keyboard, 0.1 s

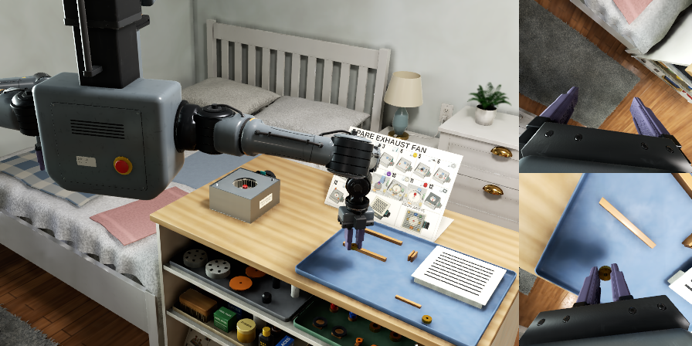R 298 918 1409, 1 100 0, 98 -1 17, 22. L -672 822 1708, 0 100 1, 98 0 -22, 94. Base. Camera 1004, 1 44 90, 100 -2 0

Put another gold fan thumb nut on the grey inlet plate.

R> a13 r3 w20 q3 x22
